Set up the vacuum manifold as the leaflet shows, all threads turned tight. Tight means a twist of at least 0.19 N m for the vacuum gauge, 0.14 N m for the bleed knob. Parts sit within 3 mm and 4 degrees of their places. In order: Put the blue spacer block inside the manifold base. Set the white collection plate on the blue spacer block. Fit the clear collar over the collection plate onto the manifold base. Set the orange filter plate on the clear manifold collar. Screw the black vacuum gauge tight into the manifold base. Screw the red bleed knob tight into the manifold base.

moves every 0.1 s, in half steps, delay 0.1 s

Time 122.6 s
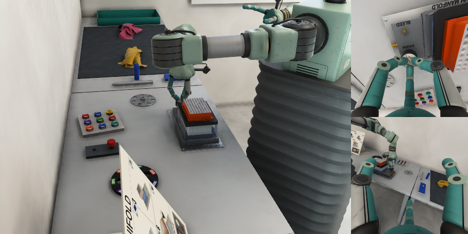C530 R592600634412507453457530585142t500418647i571541647m429541647e686645634 L513651552500600500540500408011t500513646i511493646m487494646e502581484

L503516495500648500500t500501501i502499501m501498501
L503516495498650500500
L503516495498650500500t500501502m502498501
L503516495498648500500
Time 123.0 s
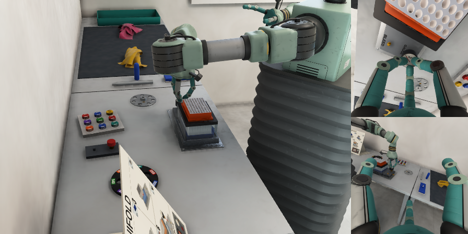C530 R592600634412507453457530585142t500418647i571541647m429541647e686645634 L513651552499600501453500412011t500513646i511493646m487494646e502585483

L503516495498648500500i503499502e506544500
L504518493498648500500t500502501e507544498
L504518493498650500500t500503501
L504518493498648500500i503500501
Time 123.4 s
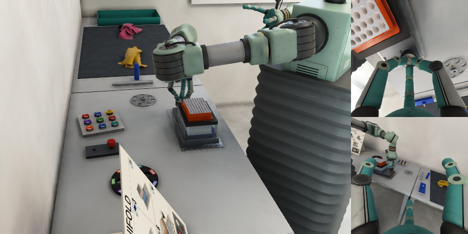C530 R592600634412507453457530585142t500418647i571541647m429541647e686645634 L513651553499600501402499481010t500512647i511493646m488493647e503590483

L504518493498648500500t500503501
L502518492496648499500
L502518492498648500500
L500518492498648500500i503499502
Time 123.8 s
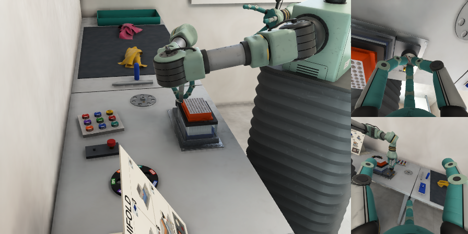C530 R592600634412507453457530585142t500418647i571541647m429541647e686645634 L514651553500600501424499565011t500513647i511494646m488494646e504594482

L500518492498650500500t500503501m501498501
L500516494498650501500m501497501e511544505
L500514494498648501500
L499512496500640500500i503498502
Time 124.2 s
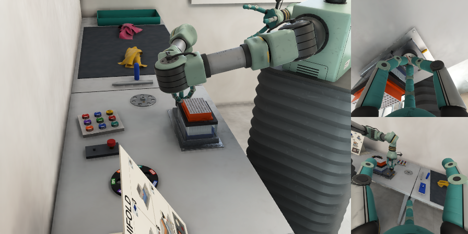C530 R592600634412507453457530585142t500418647i571541647m429541647e686645634 L514651552500600501504499600011t500514646i511494646m488494646e505599483

L499512496500598500500
L499512496500552500500
Li504498502m501496501
hold
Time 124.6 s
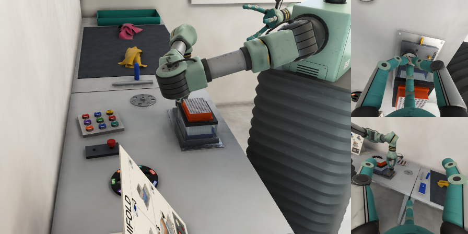C530 R592600634412507453457530585142t500418647i571541647m429541647e686645634 L514651552500600501563500578011t500514646i511494646m488494646e506603483

Li504497502
L501510496500494500500
L501500496500454500500t500502502
L499488496500410500500m501495501
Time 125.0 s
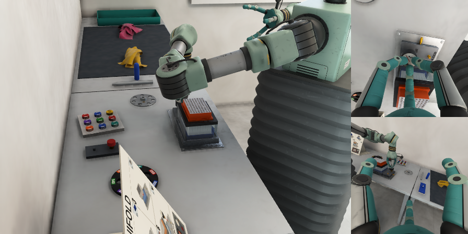C530 R592600634412507453457530585142t500418647i571541647m429541647e686645634 L514651552500600501562500579011t500514646i512494646m489494646e506603483

L499486496500376500500
L501488496500366500500t500501500i501498500m499501500
L503494497500362500500t500499499i498501499m499503500
L502496499500362500500t500498499i497502499
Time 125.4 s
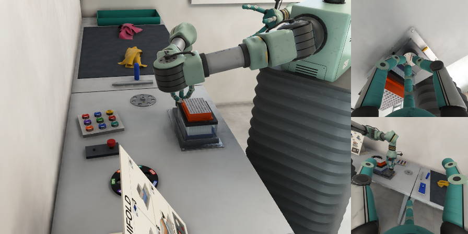C530 R592600634412507453457530585142t500418647i571541647m429541647e686645634 L513650552500600500494500600015t500516648i515491648m489491647e504597482

L500496498500362500500t500498499m499502499e495478503
L500498498500364500500t500499499
L500498498500364500500
L500498498500362500500
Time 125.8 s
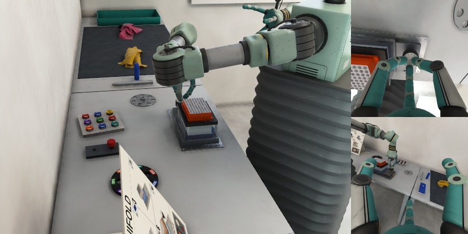C530 R592600634412507453457530585142t500418647i571541647m429541647e686645634 L513650552500600500421500561012t500514647i512493647m488493646e503592482

L502498499500362500500
L502498499500362500500
L502496499500364500500
L500496498500364500500
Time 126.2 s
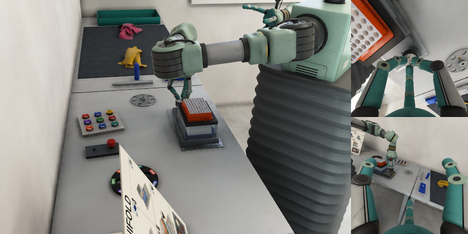C530 R592600634412507453457530585142t500418647i571541647m429541647e686645634 L514650552500600500402500480012t500514646i512493647m488493646e502588482

L500498498500362500500
L500498498500362500500
L502498500500362500500
L502498500500364500500e498486501
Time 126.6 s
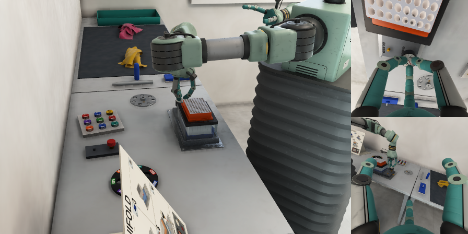C530 R592600634412507453457530585142t500418647i571541647m429541647e686645634 L513650552500600500450500413012t500514646i512493647m488493646e502583483

L502498499500364500500
L500498498500362500500
L500498498500362500500
L502500499500362500500
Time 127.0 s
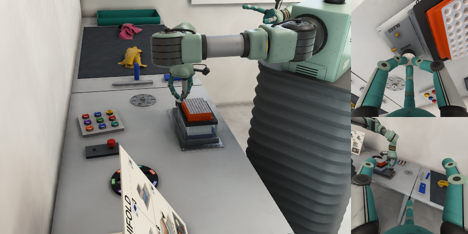C530 R592600634412507453457530585142t500418647i571541647m429541647e686645634 L513650552500600500532500405012t500514646i512493647m488493646e502580483

L502512499500362500500
L502522499500378500500
L500522498500458500500
L501516496500548500500
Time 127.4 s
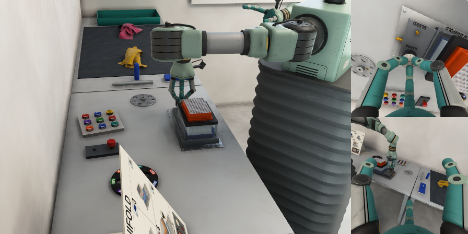C530 R592599634412507453457530585142t500418647i571541647m429541647e686645634 L514651552500600500590500456011t500513646i511494646m488493646e501576484

L501516496500612500500m500500501
L501516496500634500500i502499501
L501516496500638500500t500501501m501499501
L501516496498640500500i502498501
